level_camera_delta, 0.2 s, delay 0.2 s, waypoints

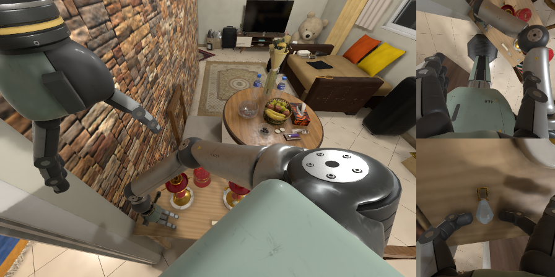R -260 859 223, 2 100 1, 98 -2 -17, 39, tips 0 -29 129, 23 102 130, 0 27 130, -23 103 129. L -155 190 156, 0 100 0, 78 0 63, 126, tips 0 76 145, 23 -74 147, 0 -74 147, -23 -74 147. Base. Camera 861, 0 74 67, 100 0 0

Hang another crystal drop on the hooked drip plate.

R499501500501500500487t500506500i500502499m500493500r500500500 L500500500 B500500500
